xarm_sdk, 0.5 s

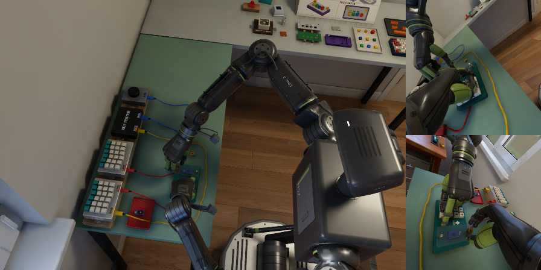R 490 -169 57, 1 6 -100, 58 81 5, 22, tips 15 29 125, 23 65 125, 6 65 126, -10 40 66, -22 39 59. L 440 -76 12, 0 -11 -99, -4 99 -11, 0, tips 33 -78 94, 29 -109 121, 6 -40 64, -10 -38 59, -22 -38 55. Base. Camera 379 390 1140, 3 -55 -84, -99 -12 4
right.set_servo_cartesian([490.3, -168.9, 57.4, 176.9, -1.3, 144.8])
right.set_gripper_position(191)
right.move_thumb(15.3, 28.6, 124.7)
right.move_index(23.4, 65.0, 125.0)
right.move_middle(6.4, 65.2, 125.6)
right.move_ring(-9.8, 40.3, 65.9)
right.move_little(-21.7, 38.8, 59.1)
left.set_servo_cartesian([440.5, -75.9, 12.1, -173.7, -0.3, -177.9])
left.set_gripper_position(0)
left.move_thumb(33.1, -78.1, 94.4)
left.move_index(29.0, -109.5, 121.3)
left.move_middle(5.7, -40.1, 64.4)
left.move_ring(-10.1, -37.7, 58.6)
left.move_little(-22.2, -37.8, 54.5)
base.move(0.0, 0.0, 0.0)

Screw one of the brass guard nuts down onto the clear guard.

right.set_servo_cartesian([491.9, -169.5, 56.4, 176.5, -0.8, 180.3])
right.set_gripper_position(189)
right.move_thumb(15.2, 28.7, 124.7)
right.move_index(23.7, 65.2, 125.1)
right.move_middle(6.3, 65.2, 125.6)
right.move_ring(-9.8, 40.2, 65.7)
right.move_little(-21.5, 38.8, 59.2)
left.set_servo_cartesian([439.9, -71.5, 0.7, -176.6, -0.2, -177.8])
left.move_thumb(33.0, -78.9, 94.5)
left.move_index(26.7, -93.5, 125.5)
left.move_ring(-10.2, -37.6, 58.9)
left.move_little(-22.0, -37.9, 54.4)
